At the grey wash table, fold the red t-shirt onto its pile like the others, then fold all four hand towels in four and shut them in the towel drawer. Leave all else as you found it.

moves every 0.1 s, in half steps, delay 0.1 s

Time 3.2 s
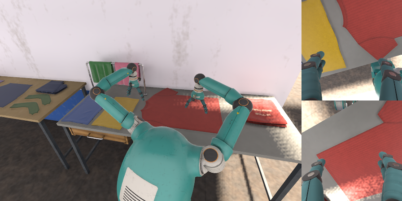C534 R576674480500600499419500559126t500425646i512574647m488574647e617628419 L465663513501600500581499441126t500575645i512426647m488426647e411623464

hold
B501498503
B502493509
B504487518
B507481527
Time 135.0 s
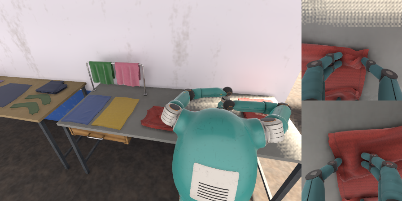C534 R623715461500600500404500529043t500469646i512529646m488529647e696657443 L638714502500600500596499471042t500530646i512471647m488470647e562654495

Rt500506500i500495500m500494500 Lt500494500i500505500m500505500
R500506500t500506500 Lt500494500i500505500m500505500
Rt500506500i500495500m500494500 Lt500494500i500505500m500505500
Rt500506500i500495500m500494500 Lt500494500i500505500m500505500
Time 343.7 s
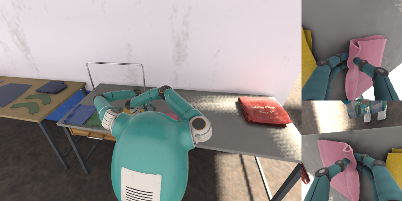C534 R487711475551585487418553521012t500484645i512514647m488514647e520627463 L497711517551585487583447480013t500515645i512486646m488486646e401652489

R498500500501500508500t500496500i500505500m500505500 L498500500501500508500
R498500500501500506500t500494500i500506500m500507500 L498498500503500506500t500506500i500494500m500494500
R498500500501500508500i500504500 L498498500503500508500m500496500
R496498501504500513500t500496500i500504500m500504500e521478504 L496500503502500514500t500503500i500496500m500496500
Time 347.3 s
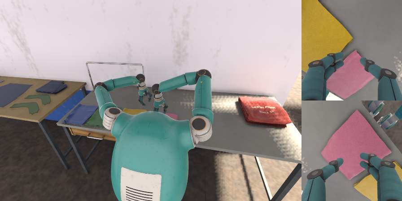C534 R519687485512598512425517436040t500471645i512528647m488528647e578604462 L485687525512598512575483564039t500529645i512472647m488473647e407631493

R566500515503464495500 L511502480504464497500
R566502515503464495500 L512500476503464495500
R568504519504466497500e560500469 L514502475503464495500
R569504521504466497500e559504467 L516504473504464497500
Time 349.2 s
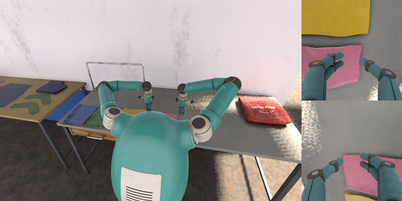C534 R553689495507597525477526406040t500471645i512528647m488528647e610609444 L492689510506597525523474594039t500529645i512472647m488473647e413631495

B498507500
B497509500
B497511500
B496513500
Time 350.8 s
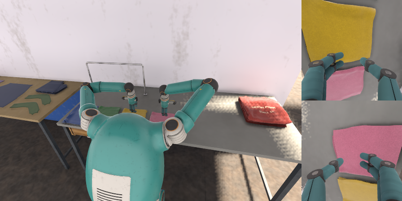C534 R519689494507597525476526406040t500471645i512528647m488528647e573609443 L458689509506597525523474594039t500529645i512472647m488473647e377631494

B490534500
B490534500
B489535500
B489536500
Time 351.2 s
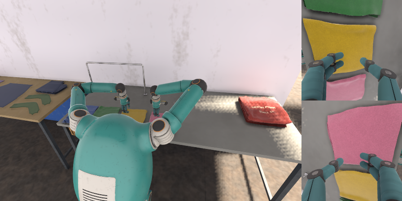C534 R501689493507597525476526406040t500471645i512528647m488528647e557609442 L440689508506597525523474594039t500529645i512472647m488473647e361631493

B489537499
B489538499
B489539500
B489539500
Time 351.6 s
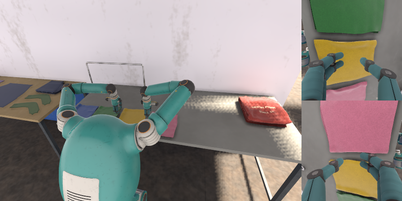C534 R483689492507597525476526406040t500471645i512528647m488528647e540609441 L422689508506597525524474594039t500529645i512472647m488473647e343631493

B488539500
B488539500
B488540500
B488540500
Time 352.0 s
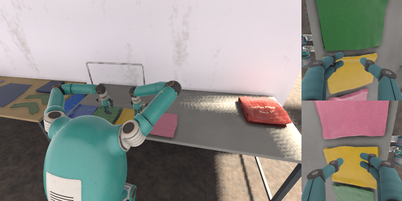C534 R465689492507597525476526406040t500471645i512528647m488528647e521609441 L404689507506597525524474594039t500529645i512472647m488473647e325631492

B488540500
B489539499
B489539499
B488539500
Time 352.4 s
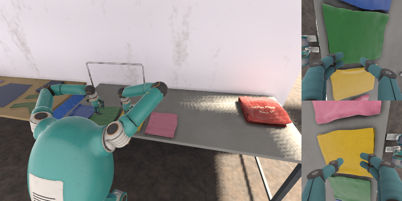C534 R447689491507597525476526406040t500471645i512528647m488528647e503609440 L386689506506597525524474594039t500529645i512472647m488473647e307631492

B488539500
B489538500
B489538500
B489537500
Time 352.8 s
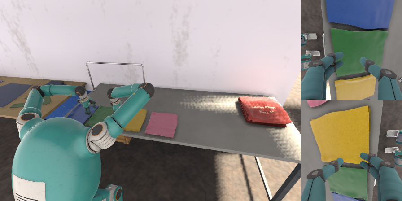C534 R431689490507597525476526406040t500471645i512528647m488528647e485609439 L370689506506597525524474594039t500529645i512472647m488473647e289631491

B489536500
B490535500
B490534499
B490533499
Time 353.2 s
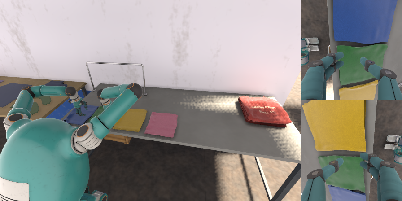C534 R412689490507597525476526406040t500471645i512528647m488528647e469609439 L352689505506597525524474594039t500529645i512472647m488473647e273631491

B491532500
B491531500
B491529500
B492528500
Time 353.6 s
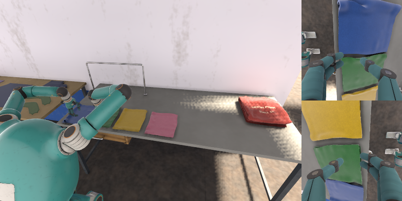C534 R400689489507597525476526406040t500471645i512528647m488528647e455609438 L339689505506597525524474594039t500529645i512472647m488473647e258631490

B493526500
B493525500
B493523500
B493521500
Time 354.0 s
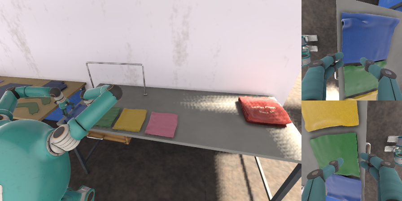C534 R386689489507597525476526406040t500471645i512528647m488528647e443609438 L326689504506597525524474594039t500529645i512472647m488473647e247631490

B494520500
B495518500
B495516500
B496514500
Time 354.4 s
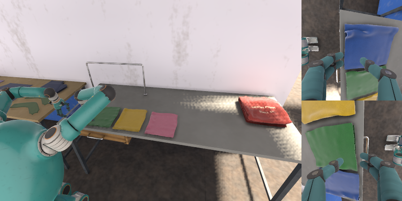C534 R378689489507597525476526406040t500471645i512528647m488528647e434609437 L317689504506597525524474594039t500529645i512472647m488473647e238631490

B496512499
B497510499
B498509500
B498507501
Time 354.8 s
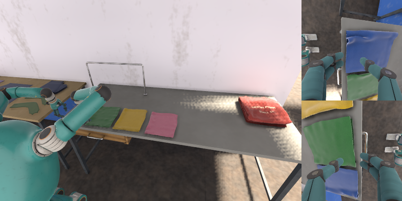C534 R374689488507597525476526406040t500471645i512528647m488528647e430609437 L313689504506597525524474594039t500529645i512472647m488473647e233631490

B498504500
B499502500
hold
hold
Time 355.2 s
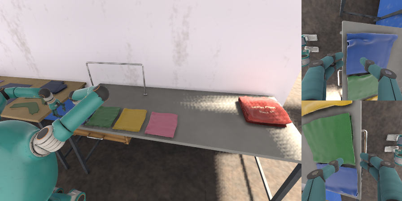C534 R372689488507597525476526406040t500471645i512528647m488528647e428609437 L311689504506597525524474594039t500529645i512472647m488473647e232631489

hold
hold
R499504494
R496512487502500500500
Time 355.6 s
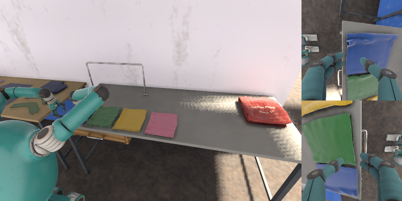C534 R372689488507597525476526406040t500471645i512528647m488528647e428609437 L311689504506597525524474594039t500529645i512472647m488473647e232631489

R492522475506500499500
R488526468508500499500
R492518477e509528505
R497508492e519546505
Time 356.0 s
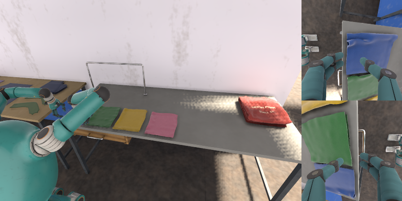C534 R370694482508595529476530408040t500471645i512528647m488528647e430612438 L311689504506597525524474594039t500529645i512472647m488473647e232630489

Re519556503 Le502504502
Re517558503
Re514556502
Re513558502
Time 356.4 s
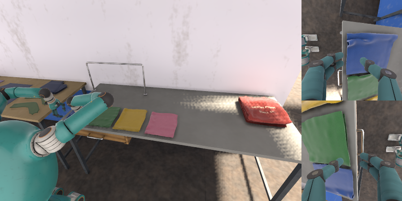C534 R370694483508596529476530407040t500471645i512528647m488528647e433625438 L311689504506597525524474594039t500529645i512472647m488473647e232631489

Re509558503
Re505560503
Re504562501
Re500562502
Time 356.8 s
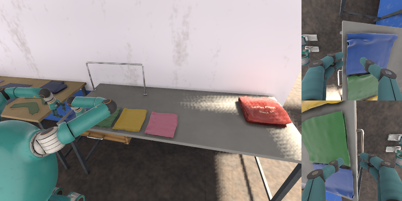C534 R370694483508596529476530407040t500471645i512528647m488528647e435638439 L311689504506597525524474594039t500529645i512472647m488473647e232631489

R497508492t500501500i500499500e498560500
R491528473506500499500e499548496
R485546458511498496500
R486556454515498495500
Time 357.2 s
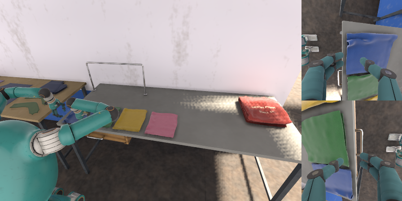C534 R368700477509594533477534409038t500472645i512527647m488528647e435649438 L311689504506597525524474594039t500529645i512472647m488473647e232631489

R487556462519500495500
R490560465521500494500
R487558472523498494500e487590484
R485540482520496497500e478642457
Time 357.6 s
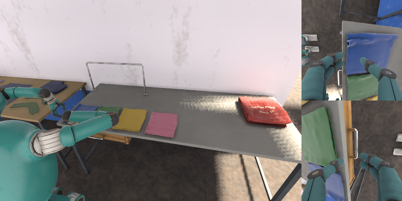C534 R366711471512588546479547414038t500472645i512527647m488528647e433663436 L311689504506597525524474594039t500529645i512472647m488473647e232631489

R490524490514498498500e465672427
R495518495512500498500e445680404
R503520491510502498500e425666387
R506522489510502496500e427626393
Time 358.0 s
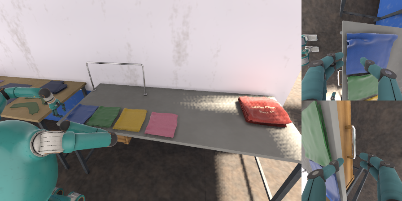C534 R364717468512583555480556419038t500472645i512527647m488528647e421701416 L311689504506597525524474594039t500529645i512472647m488473647e232631489

R505524491513502494500e441582407
R501534494521502492500e471548416
R499542492527502491500e503520424
R499542494529500491500e517504436
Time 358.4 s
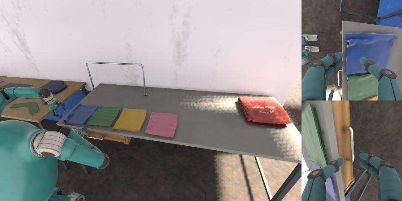C534 R365724466517574565482567428038t500472645i512527647m488528647e415713397 L311689504506597525524474594039t500529645i512472647m488473647e232631489

R500536498529500493500
R500534500529500493500
R500530500529498493500
R500528502529498493500
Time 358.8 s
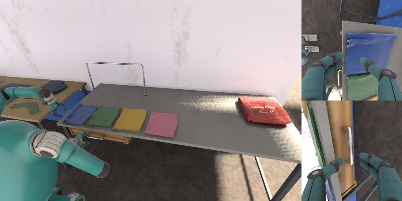C534 R365731467520557580486582445038t500472645i512527647m488528647e418712387 L311689504506597525524474594039t500529645i512472647m488473647e232631489

R501524504527500493500
R501518504523500494500
R501512504518498497500
R501506504512500498500
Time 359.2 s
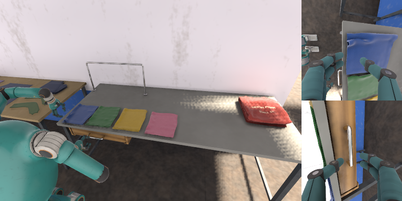C534 R365735467522542588490591459038t500472645i512527647m488528647e418712382 L311689504506597525524474594039t500529645i512472647m488473647e232631489

R500502502508500499500
hold
hold
hold
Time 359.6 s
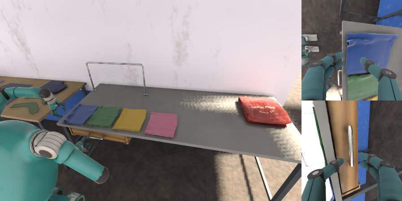C534 R365735468522538590491593464038t500472645i512527647m488528647e418713381 L311689504506597525524474594039t500529645i512472647m488473647e232631489

hold
R502500502
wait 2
R502500500m500499500
R505502503
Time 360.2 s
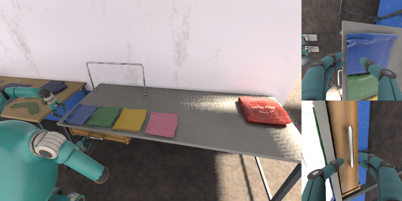C534 R365735468522538590491593464038t500472645i512527647m488528647e419712381 L311689504506597525524474594039t500529645i512472647m488473647e232631489

R509502507
R517504513
R519508517t500501500i500499500m500498500
R520510519m500499500
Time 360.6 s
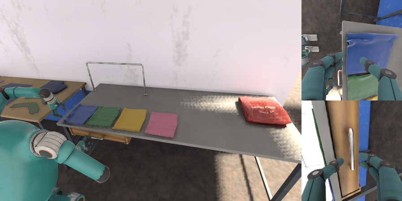C534 R368736471522537590491593464038t500472645i512527647m488527647e421711382 L311689504506597525524474594039t500529645i512472647m488473647e232631489

R518508521m500499500
R514508524
R512510524m500499500
R512510524t500501500i500499500
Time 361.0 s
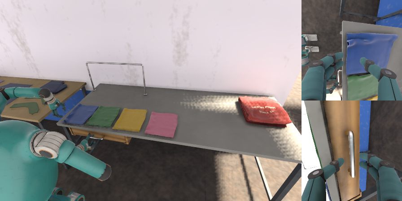C534 R372739477522537590491593464036t500473645i512526647m488526647e422710385 L311689504506597525524474594039t500529645i512472647m488473647e232631489

R510510525
R507508519
R502506512
R501504506
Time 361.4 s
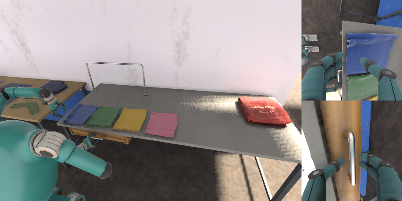C534 R373740480522537590491593464034t500474645i512525647m488525647e422709387 L311689504506597525524474594039t500529645i512472647m488473647e232631489

hold
hold
Rt500504500i500496500m500495500
Rt500505500i500495500m500494500
Rt500505500i500495500m500494500
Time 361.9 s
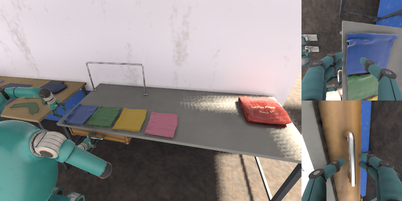C534 R373740480522537590491593464029t500477645i512523647m488522647e422709387 L311689504506597525524474594039t500529645i512472647m488473647e232631489

Rt500505500i500495500m500494500
Rt500505500i500495500m500494500
Rt500505500i500495500m500494500
Rt500505500i500495500m500494500
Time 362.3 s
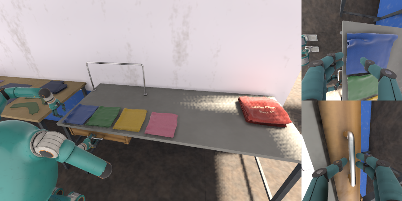C534 R373740480522537590491593464016t500482645i512517647m488515647e422709387 L311689504506597525524474594039t500529645i512472647m488473647e232631489

Rt500505500i500495500m500494500
Rt500505500i500495500m500499499
Rt500505500i500495500
Rt500503499i500497499m500494498
Rt500511495i500491496m500487496
